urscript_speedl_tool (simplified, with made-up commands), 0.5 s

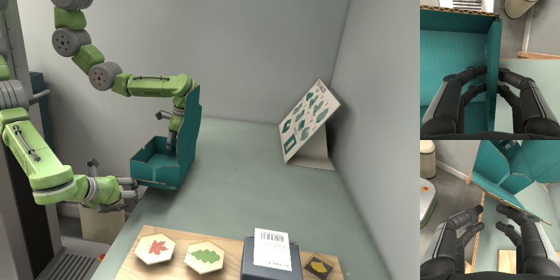R -192 510 716, 43 58 70, 82 -57 -3, 22, tips 18 -19 146, 18 19 146, -18 18 146, -18 -19 146. L -98 527 1075, -11 99 7, 16 -5 99, 4, tips 18 9 144, 18 -11 143, -18 -11 141, -18 8 143. Base. Camera 1381, 3 41 91, 100 -7 0

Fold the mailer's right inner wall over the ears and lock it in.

right: speedl(in_tool([0.019, 0.041, 0.010, 0.23, 0.08, -0.70]), a=5)
right: rq_move(211)
right: set_thumb([0.000, 0.000, 0.000])
right: set_index([0.000, 0.001, 0.002])
right: set_middle([0.000, 0.000, 0.000])
right: set_ring([0.000, 0.000, 0.000])
left: speedl(in_tool([0.000, 0.000, 0.000, 0.00, 0.00, 0.00]), a=5)
left: rq_move(255)
left: set_thumb([0.000, 0.000, 0.000])
left: set_index([0.000, 0.000, 0.000])
left: set_middle([0.000, 0.000, 0.000])
left: set_ring([0.000, 0.000, 0.000])
set_base([0.000, 0.000, 0.000])
